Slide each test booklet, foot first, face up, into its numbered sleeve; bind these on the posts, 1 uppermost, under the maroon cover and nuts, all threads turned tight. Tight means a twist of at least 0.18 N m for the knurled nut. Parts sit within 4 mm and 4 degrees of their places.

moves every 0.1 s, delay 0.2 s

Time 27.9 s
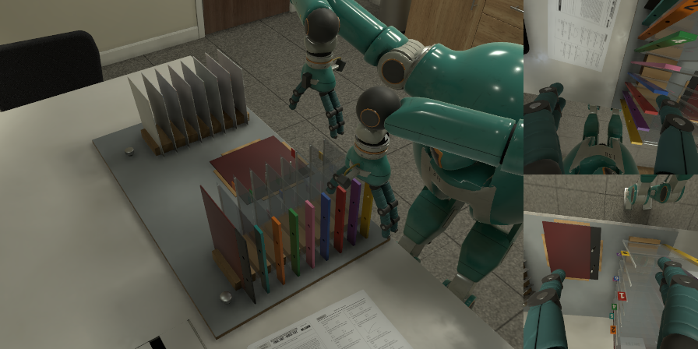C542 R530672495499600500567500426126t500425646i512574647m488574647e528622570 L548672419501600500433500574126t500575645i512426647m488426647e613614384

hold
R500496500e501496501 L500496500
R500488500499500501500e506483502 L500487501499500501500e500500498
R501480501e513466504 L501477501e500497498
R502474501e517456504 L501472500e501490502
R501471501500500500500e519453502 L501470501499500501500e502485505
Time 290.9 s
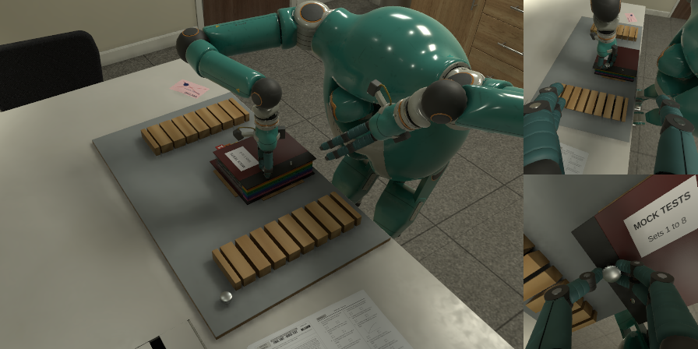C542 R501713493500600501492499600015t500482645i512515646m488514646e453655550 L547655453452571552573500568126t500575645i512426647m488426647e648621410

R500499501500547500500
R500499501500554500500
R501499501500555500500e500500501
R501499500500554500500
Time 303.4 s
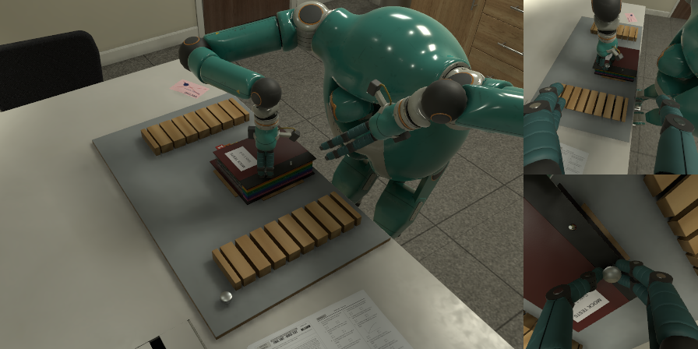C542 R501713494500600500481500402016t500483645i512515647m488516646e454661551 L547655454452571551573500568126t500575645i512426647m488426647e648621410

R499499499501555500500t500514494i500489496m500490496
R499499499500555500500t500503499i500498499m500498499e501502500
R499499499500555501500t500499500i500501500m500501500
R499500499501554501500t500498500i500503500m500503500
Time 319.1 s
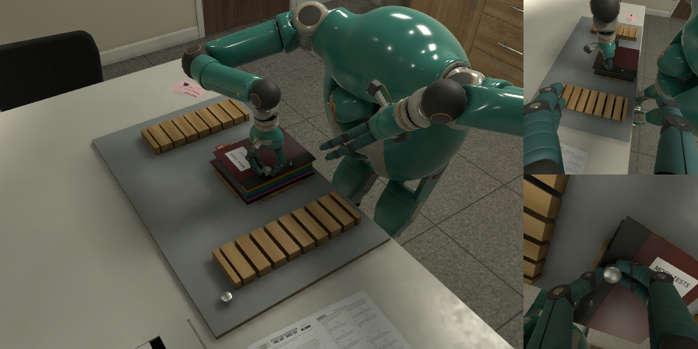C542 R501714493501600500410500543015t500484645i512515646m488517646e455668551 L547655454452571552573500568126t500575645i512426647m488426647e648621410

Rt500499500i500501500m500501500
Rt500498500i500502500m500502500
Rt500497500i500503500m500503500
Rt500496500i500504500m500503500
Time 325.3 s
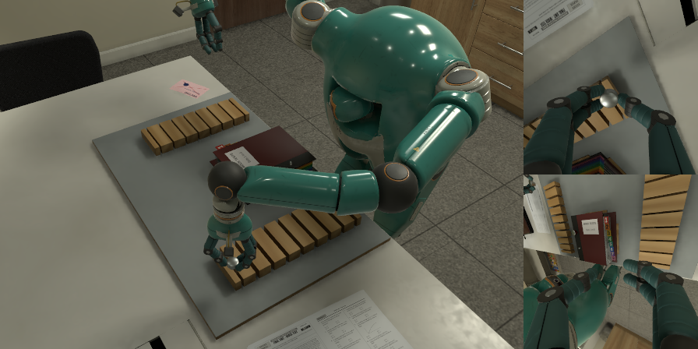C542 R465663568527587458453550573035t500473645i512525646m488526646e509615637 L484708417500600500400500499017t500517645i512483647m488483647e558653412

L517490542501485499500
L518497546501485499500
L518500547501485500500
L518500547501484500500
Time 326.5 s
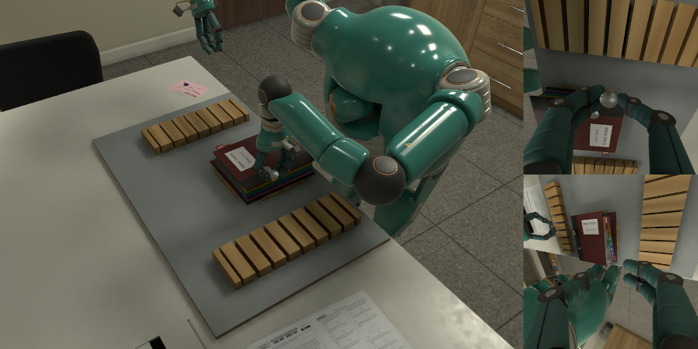C542 R465663568527587458453550573035t500473645i512525646m488526646e509615637 L507699475500600500422500437017t500517645i512484647m488483647e552653417

L518501544501485499500
L516502540500487500500
L512505529500490500500e487499519
L507507518501494499500
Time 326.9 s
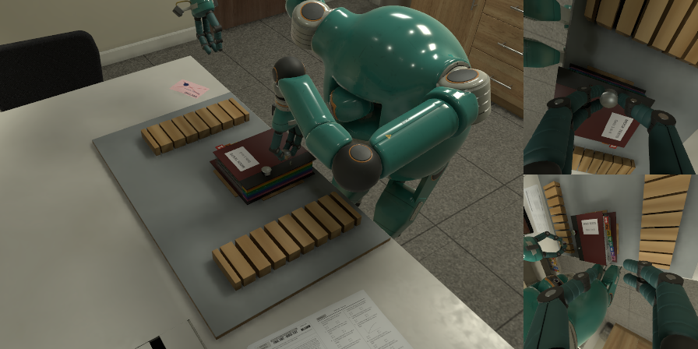C542 R465663568527587458453550573035t500473645i512525646m488526646e509615637 L515699495500600500439500421017t500517645i512484647m488483647e543654428

L503507508501497499500
L501505502
L500503500
hold
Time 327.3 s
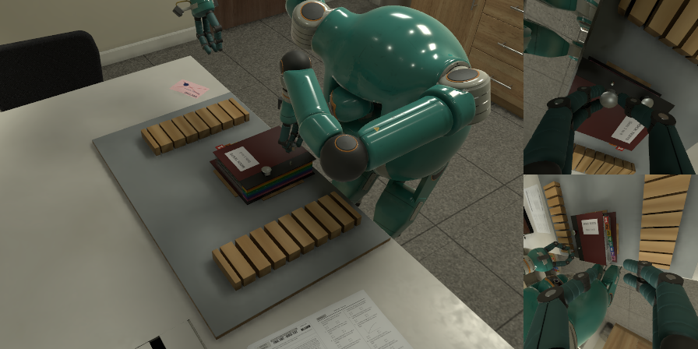C542 R465663568527587458453550573035t500473645i512525646m488526646e509615637 L519702505500600500448500415017t500517645i512484647m488483647e539654434

hold
hold
hold
L499504498
L499509497
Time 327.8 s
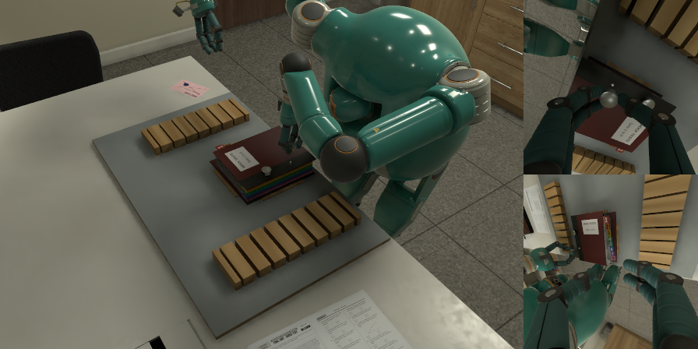C542 R465663568527587458453550573035t500473645i512525646m488526646e509615637 L519703505500600500448500415017t500517645i512484647m488483647e539655434

L499514496
L499515497
L500512499500500501500
L500509500
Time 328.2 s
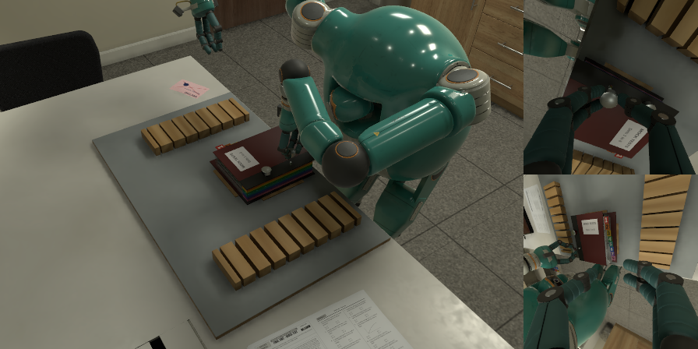C542 R465663568527587458453550573035t500473645i512525646m488526646e509615637 L518707503501600500448500415016t500517645i512485646m488482647e540657433

hold
L500501500
hold
hold
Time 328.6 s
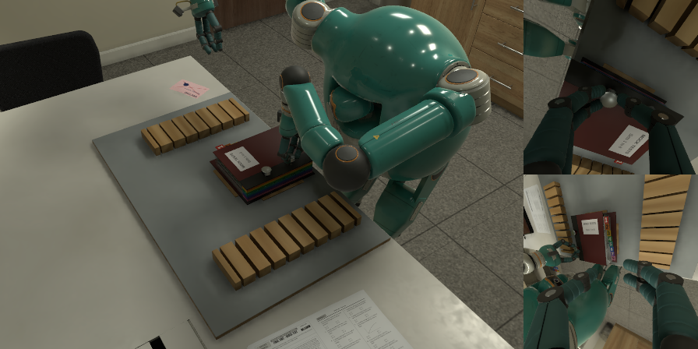C542 R465663568527587458453550573035t500473645i512525646m488526646e509615637 L518711503500600500448500415016t500517645i512485646m488482647e541659433

L500500500500502500500t500481492i500513495m500518493
L500501500500504500500t500475487i500518492m500523490
L500501500500508500500t500474487
L500501500500513500500i500518492m500524489
L500502500500518500500
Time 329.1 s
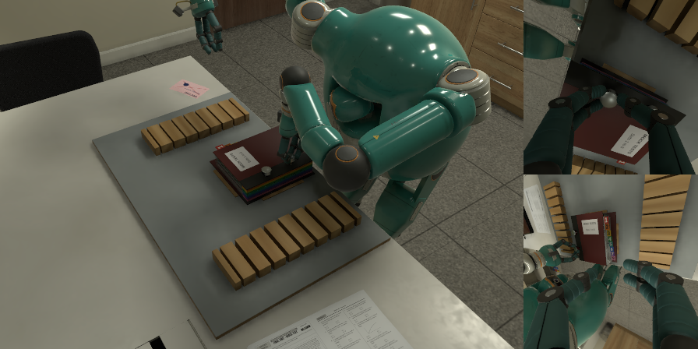C542 R465663568527587458453550573035t500473645i512525646m488526646e509615637 L518711503500600500444500417015t500516645i512486646m488482647e541660433

L500502501500523500500
L500502501500530500500
L500502501500537500500
L501501500499542501500
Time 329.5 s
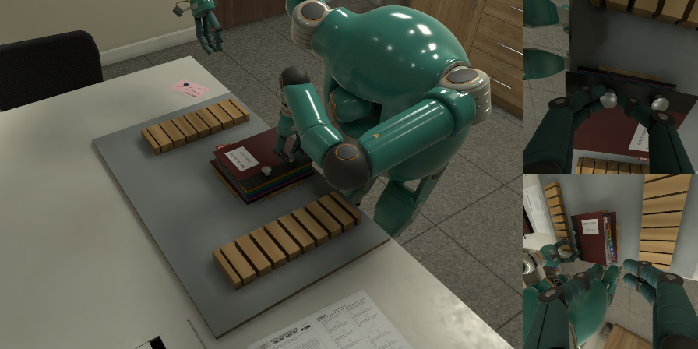C542 R465663568527587458453550573035t500473645i512525646m488526646e509615637 L518711503500600500421500438015t500516645i512486646m488483646e541659433

L501501500499544501500
L500502500500544500500
L500502499500544500500
L500501499500544500500
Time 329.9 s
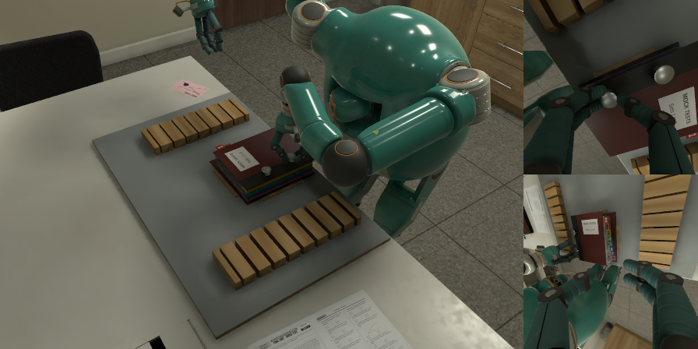C542 R465663568527587458453550573035t500473645i512525646m488526646e509615637 L518711504500600500400500497015t500516645i512486646m488483646e540657433

L500502499500544500500
L500502500500544501500
L501501500500544501500
L501500500499544500500
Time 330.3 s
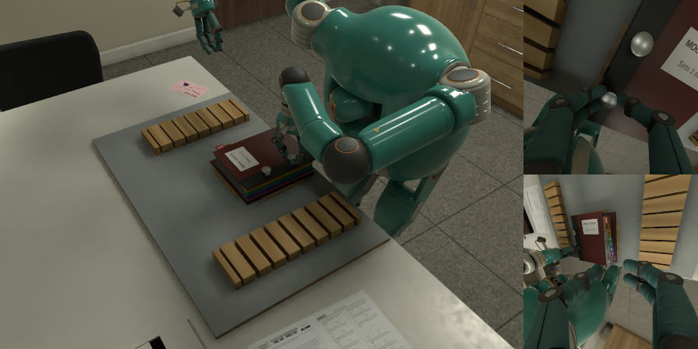C542 R465663568527587458453550573035t500473645i512525646m488526646e509615637 L518711504500600500420500560015t500516645i512486646m488483646e540655432

L501501500499544500500
L501501499500544500500
L501502499500544500500
L501502499500543500500
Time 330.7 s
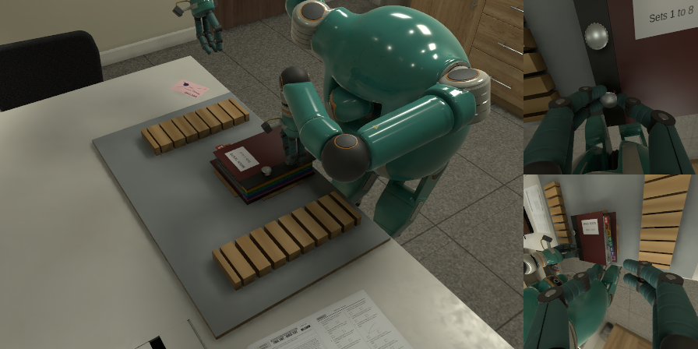C542 R465663568527587458453550573035t500473645i512525646m488526646e509615637 L518712504500600500474500597015t500517645i512487646m488483646e540653433

L501502499500543500500i500516493m500522490
L501502499500544500500
L501502499500544501500
L501502499500544501500
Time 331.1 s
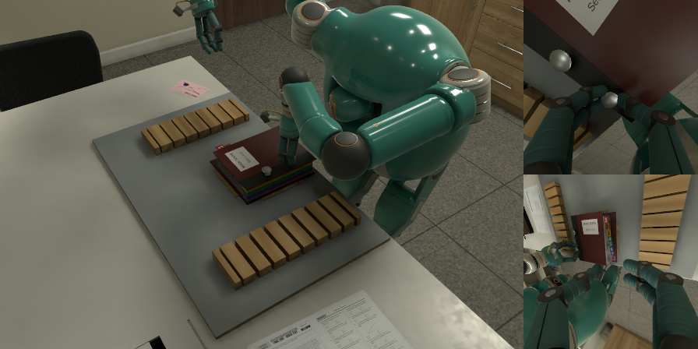C542 R465663568527587458453550573035t500473645i512525646m488526646e509615637 L518712504500600500539500592015t500517645i512487645m488484646e540652433

L501502499499544500500
L501502498499544500500
L501501498500544500500
L501501498500543500500
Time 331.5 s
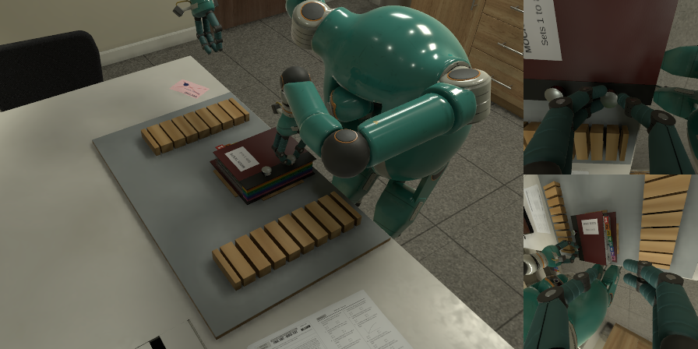C542 R465663568527587458453550573035t500473645i512525646m488526646e509615637 L519712505500600500588500548015t500517645i512487645m488483646e539651433

L501502498500543500500
L501502498500544500500
L500502498500544500500
L500502497500544500500
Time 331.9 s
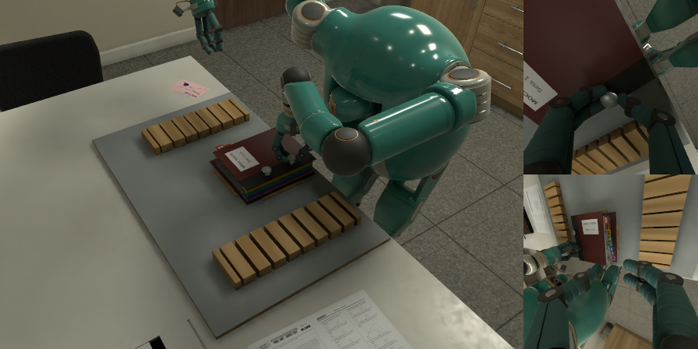C542 R465663568527587458453550573035t500473645i512525646m488526646e509615637 L519712504500600500599500483015t500517645i512487645m488483646e539650433

L500501497500542501500
L500501498500527501500
hold
hold
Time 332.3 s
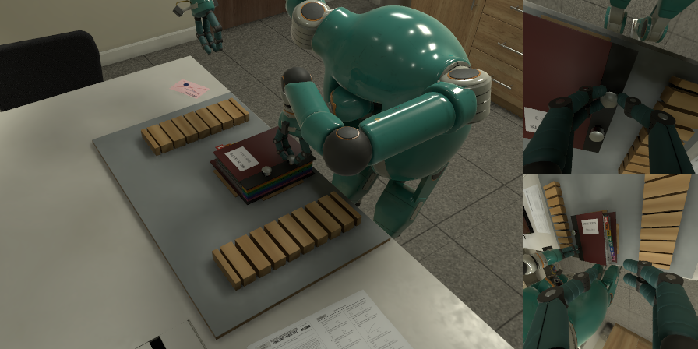C542 R465663568527587458453550573035t500473645i512525646m488526646e509615637 L519712504500600500570501429015t500516645i512486646m488483646e540649432

L499499499
L499498499
L499498499500500500500
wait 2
L500499499t500486494i500508497m500512496
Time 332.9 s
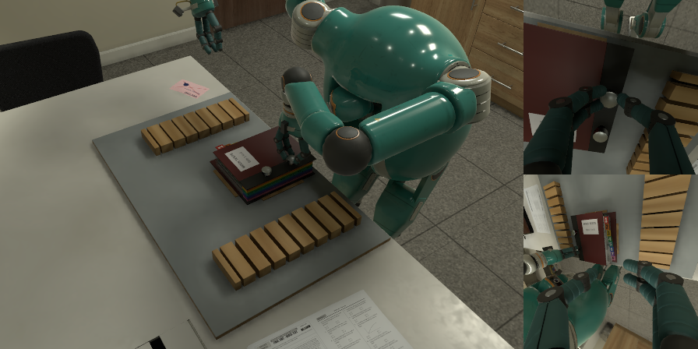C542 R465663568527587458453550573035t500473645i512525646m488526646e509615637 L519712504500600500567500426015t500516645i512486646m488483646e540648432

L500500499t500499500i500501500m500501500
L499500499t500502500i500499500m500499500
L498500498499495500500t500501500
L498501498499476499500t500501500i500499500m500499500
L499501499500456499500t500502500i500498500m500498500
L500500500500447500500t500504499i500497499m500496499
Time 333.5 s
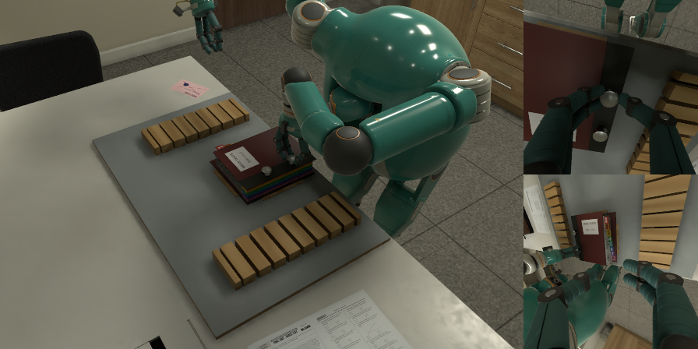C542 R465663568527587458453550573035t500473645i512525646m488526646e509615637 L519712504500600500569500428020t500519645i512484646m488481646e540648432

L500500500500445500500t500504499m500498499
L500500500500445500500t500502500
L500500501500445500500
L500500501501445500500i500499500
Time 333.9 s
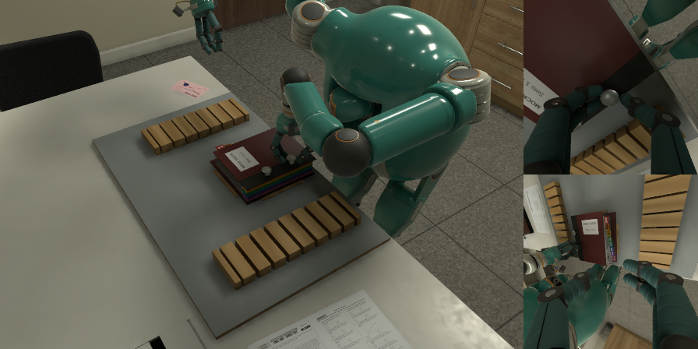C542 R465663568527587458453550573035t500473645i512525646m488526646e509615637 L519712503500600500600500492026t500522645i512481646m488478646e540650432

L500500500501445499500i500498501m500500501
L500500500500446499500i500498501m500499501e499501500
L499500501500446499500t500501500
L499500501500445500500
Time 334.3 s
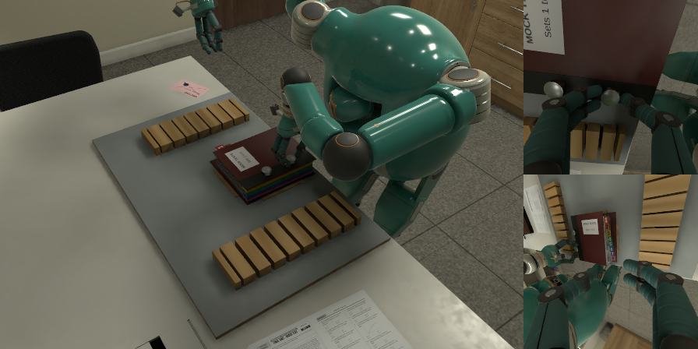C542 R465663568527587458453550573035t500473645i512525646m488526646e509615637 L519712504500600500572500569027t500523645i512480646m488478646e540652432

L500499500500445500500i500499500
L500500500500445499500
L499500500500445499500
L499500500500446500500
